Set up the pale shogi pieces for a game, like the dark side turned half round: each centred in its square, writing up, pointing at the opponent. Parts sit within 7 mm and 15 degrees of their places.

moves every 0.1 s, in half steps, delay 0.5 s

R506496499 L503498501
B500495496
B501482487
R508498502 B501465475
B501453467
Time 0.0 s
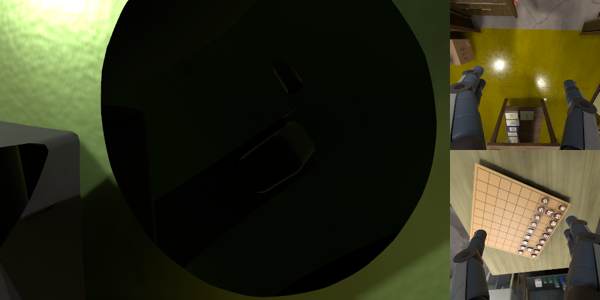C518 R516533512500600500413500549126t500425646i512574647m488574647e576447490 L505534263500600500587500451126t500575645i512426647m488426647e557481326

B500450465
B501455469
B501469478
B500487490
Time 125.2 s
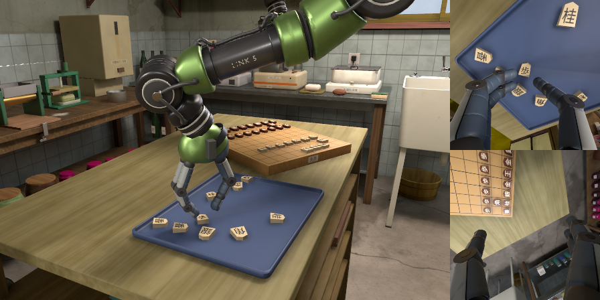C518 R537524573479596516430474566126t500425646i512574647m488574647e607450526 L493576403499600499591502542026t500522645i512479646m488479646e556483392

hold
L504496502
hold
L504496502
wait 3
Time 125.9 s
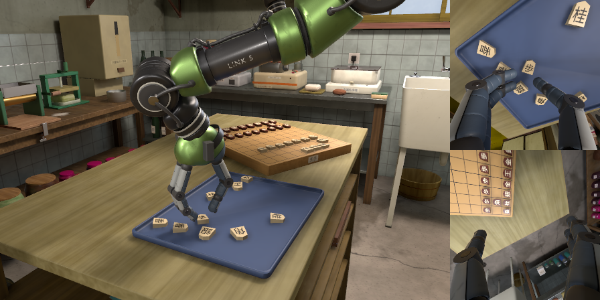C518 R537524573479596516430474566126t500425646i512574647m488574647e607450526 L492576402500600498588500547026t500522645i512479646m488479646e554482391

L505504504500498500500
L508512507
L508518507
L505522504
L503520500
L503516500
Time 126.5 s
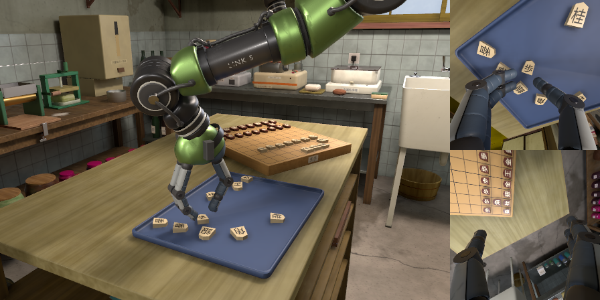C518 R537524573479596516430474566126t500425646i512574647m488574647e607450526 L492576402500600498588500547026t500522645i512479646m488479646e555482392

hold
hold
hold
hold
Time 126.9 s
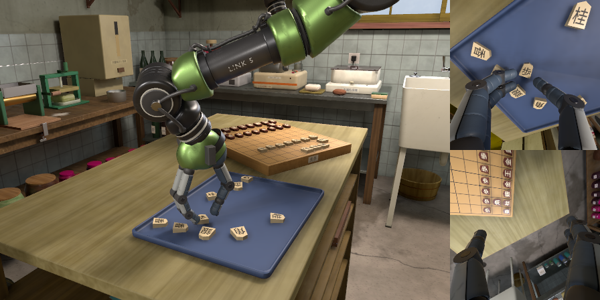C518 R537524573479596516430474566126t500425646i512574647m488574647e607450526 L493579403501600498588500548026t500522645i512479646m488479646e553481392

hold
hold
L504500499t500501501
hold
Li500500501
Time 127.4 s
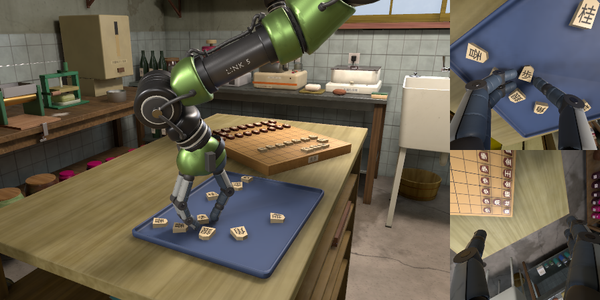C518 R537524573479596516430474566126t500425646i512574647m488574647e607450526 L493581403500600498588500548026t500522645i512479646m488479646e550479392

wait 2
L504500499
Lt500495500i500505500m500505500
hold
L504500499500498500500t500495500i500506500m500505500
L504502499t500499500i500501500m500501500
L504502499500496500500t500495498i500504498m500503499
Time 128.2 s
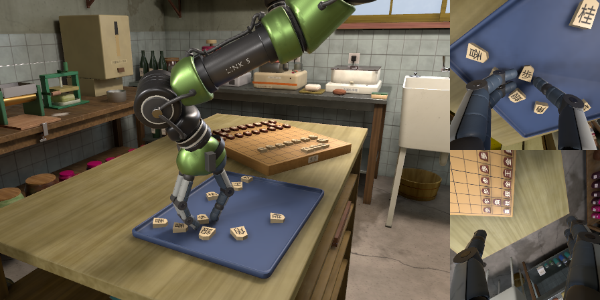C518 R537524573479596516430474566126t500425646i512574647m488574647e607450526 L493581403500600499588500548026t500522646i512479647m488479646e550479392

Lt500495498i500504499m500503499
hold
L503500500498498501500
L504494499
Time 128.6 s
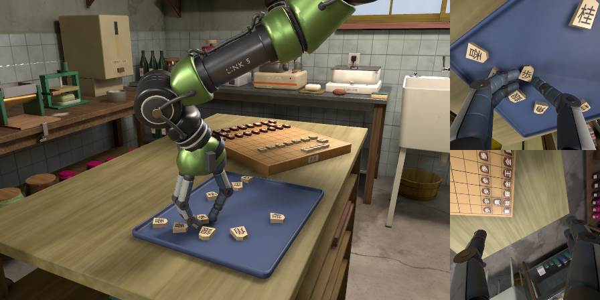C518 R537524573479596516430474566126t500425646i512574647m488574647e607450526 L493581403501600499588500548018t500518646i512484647m488484646e550479392

L504482499500502500500
L506470505500504500500
L509460516t500498500
L516464535500498497500t500499500
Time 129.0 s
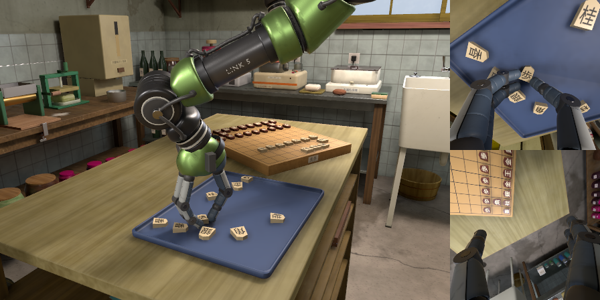C518 R537524573479596516430474566126t500425646i512574647m488574647e607450526 L493581403501600499587500549014t500516645i512485646m488486646e550479392

L523474558502492496500
L530482583502488493500t500498500
L539488606502486493500
L542484623503484490500
